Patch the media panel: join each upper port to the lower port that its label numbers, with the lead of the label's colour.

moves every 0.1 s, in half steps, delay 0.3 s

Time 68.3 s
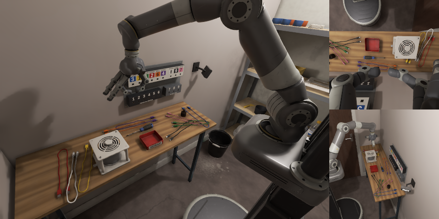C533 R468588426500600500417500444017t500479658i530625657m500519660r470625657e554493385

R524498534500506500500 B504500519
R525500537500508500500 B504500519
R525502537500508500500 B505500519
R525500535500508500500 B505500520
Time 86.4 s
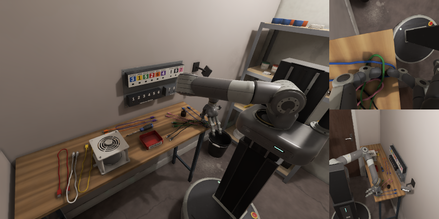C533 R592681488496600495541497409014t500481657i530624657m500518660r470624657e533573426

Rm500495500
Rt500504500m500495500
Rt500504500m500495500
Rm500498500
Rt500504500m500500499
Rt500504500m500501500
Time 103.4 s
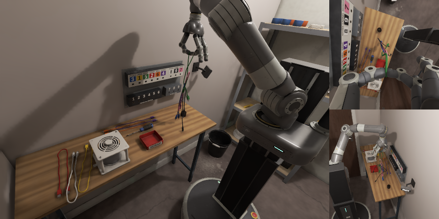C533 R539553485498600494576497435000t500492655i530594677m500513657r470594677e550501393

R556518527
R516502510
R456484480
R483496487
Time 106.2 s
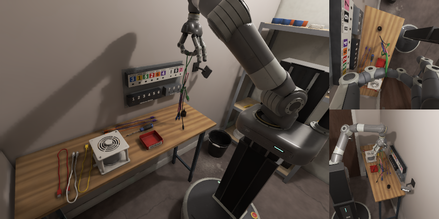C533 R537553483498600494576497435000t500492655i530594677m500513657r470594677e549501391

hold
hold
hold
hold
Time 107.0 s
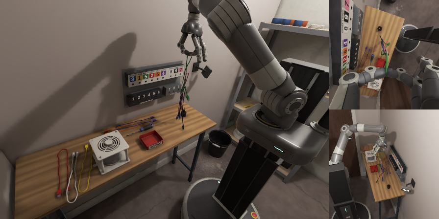C533 R537553483498600494576497435000t500492655i530594677m500513657r470594677e549501391

hold
hold
hold
hold
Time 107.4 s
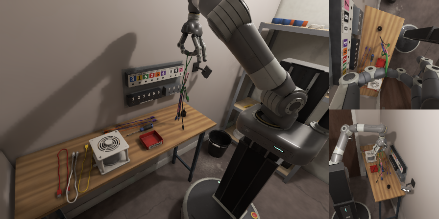C533 R537553483498600494576497435000t500492655i530594677m500513657r470594677e549501391

hold
hold
hold
hold
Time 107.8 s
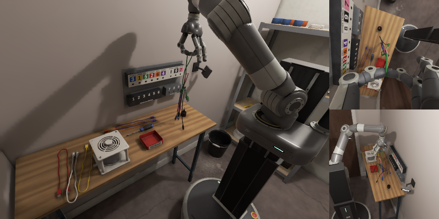C533 R537553483498600494576497435000t500492655i530594677m500513657r470594677e549501391

hold
hold
hold
hold
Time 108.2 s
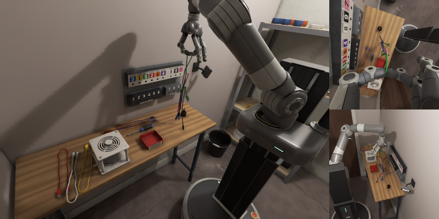C533 R537553483498600494576497435000t500492655i530594677m500513657r470594677e549501391

hold
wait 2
R500500500500512500500
R500500500500524500500
R500500500500528500500
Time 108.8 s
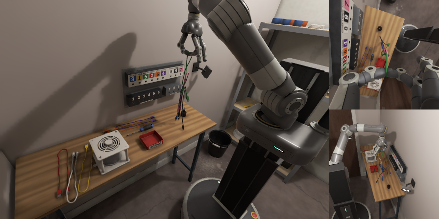C533 R537553483498600494576497435000t500492655i530594677m500513657r470594677e549501391

R500500500500528500500
R500502500500530500500
R500502500500530500500
R500502500500530500500
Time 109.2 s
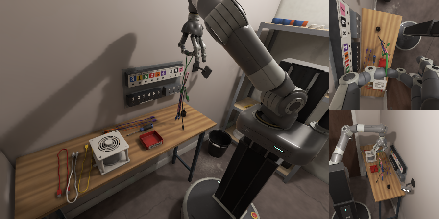C533 R537553483497600494566497425000t500492655i530594677m500513657r470594677e547504391

R500502500500530500500
R499502502500530500500
R499500502500530500500
R500500500500528500500
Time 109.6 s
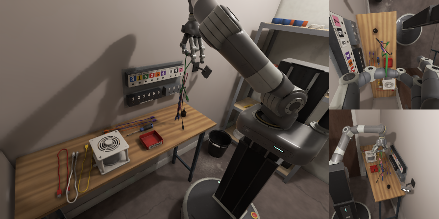C533 R537554484496600495547498412000t500492655i530594677m500513657r470594677e543509391

R500502500498528499500
R500502500498530499500
R499502502500530500500
R500500500500530500500
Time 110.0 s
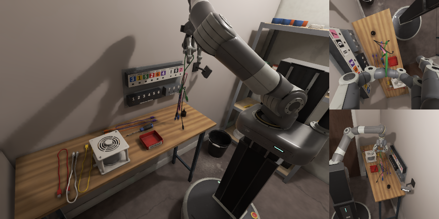C533 R537554484495600497525498403000t500492655i530594677m500513657r470594677e540514392

R500502500500530500500
R500502500500530500500
R500502500500530500500
R500500500500528500500e496508499
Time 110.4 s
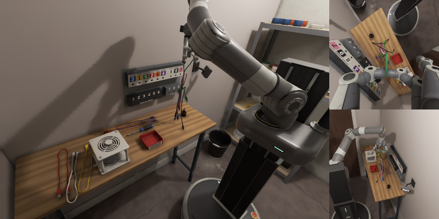C533 R536555484495600497502497400000t500492655i530594677m500513657r470594677e538518393

R500500500500528500500
R500500500500530500500
R499502502500530500500
R497502501499530502500
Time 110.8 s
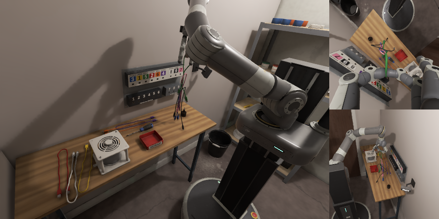C533 R536555484494600499479498402000t500492655i530594677m500513657r470594677e536522393

R500502500500530500500
R502502501500528500500
R500500500500522500500
R500500500500512500500
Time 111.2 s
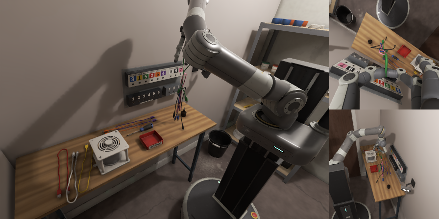C533 R536556484494600500457497410000t500492655i530594677m500513657r470594677e534526394

hold
hold
R500498500500500500500
hold
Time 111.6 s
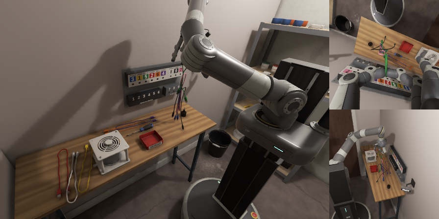C533 R536556485494600501442498418000t500492655i530594677m500513657r470594677e532530395

hold
R500496500500490500500
R500494500500478500500
R500492500500472500500
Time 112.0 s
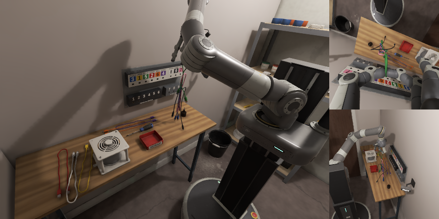C533 R536556485494600501442498419000t500492655i530594677m500513657r470594677e532530395

R500492500500468500500
R498490499500466500500
R498490499500466500500
R500490500500466500500
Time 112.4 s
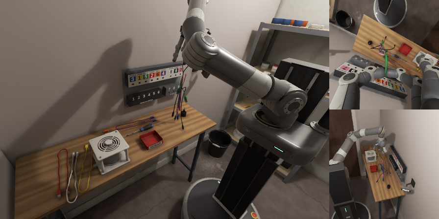C533 R536555485494600500454498411000t500492655i530594677m500513657r470594677e534527395

R500492500500466500500
R498492499500468500500
R498492499500468500500
R499490502502466501500
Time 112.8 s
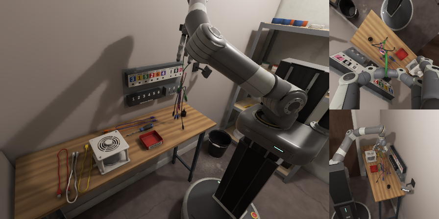C533 R536554485494600498479497402000t500492655i530594677m500513657r470594677e537520394

R499490502502466501500
R498490499500466500500
R498492499500466500500
R500492500500468500500
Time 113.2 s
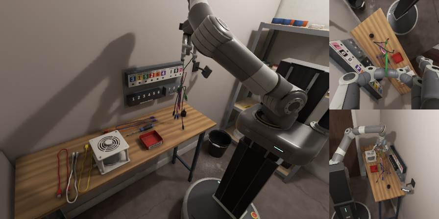C533 R535552485495600497505498400000t500492655i530594677m500513657r470594677e540514393

R500490500500468500500
R498490499500466500500
R500492500500466500500
R500492500500468500500
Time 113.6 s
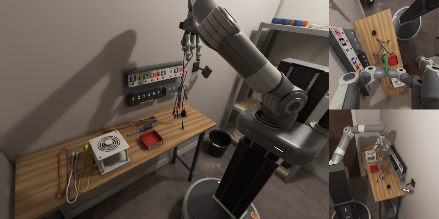C533 R535550485496600496531498405000t500492655i530594677m500513657r470594677e544508393

R499490502500468500500
R497490501500470500500
R497490501500474500500
R500460500500484500500
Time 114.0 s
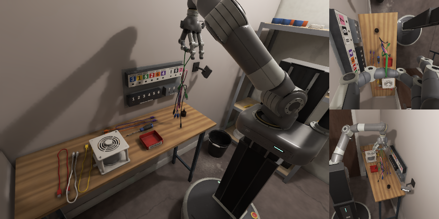C533 R535549485497600495554497416000t500492655i530594677m500513657r470594677e548502393

R501430498500494500500
R503506499
R500616500
R494556500
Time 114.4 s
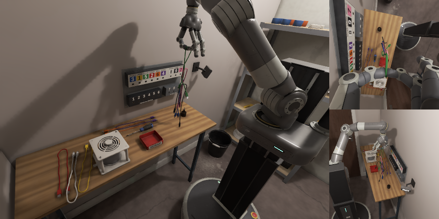C533 R534544485498600494570497428000t500492655i530594677m500513657r470594677e553497394

R496412500
R511446500
R511586498
R490554498
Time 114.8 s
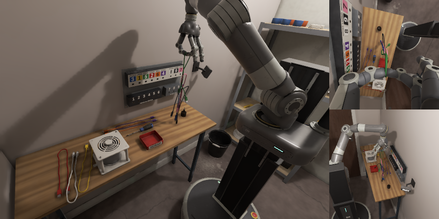C533 R533552485499600494570497429000t500492655i530594677m500513657r470594677e550500393

R487416500
R513448500
R518586498
R490554498
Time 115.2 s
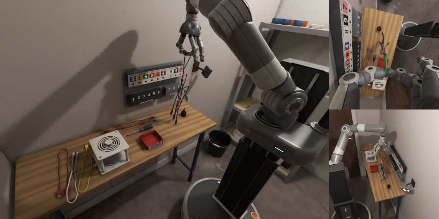C533 R533552485498600494570497429000t500492655i530594677m500513657r470594677e551500393

R485418501
R511448500
R518590496e457546484
R492608497
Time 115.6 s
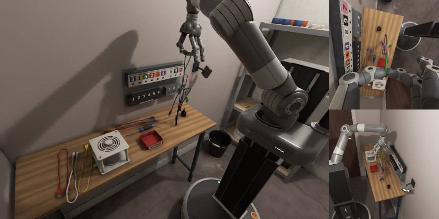C533 R533552485498600494570497428000t500492655i530594677m500513657r470594677e551499393

R484526503
R506478500
hold
hold
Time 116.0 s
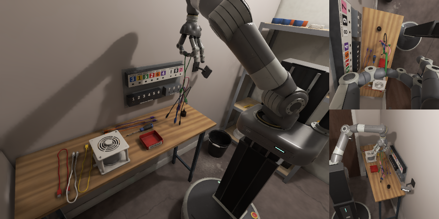C533 R534556485498600494570497428000t500492655i530594677m500513657r470594677e549502392

hold
hold
hold
R504498500
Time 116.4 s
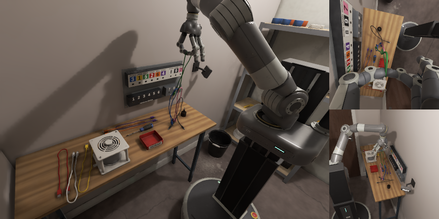C533 R534553485498600494570497428000t500492655i530594677m500513657r470594677e550501393

R502500501
R506498502
hold
hold
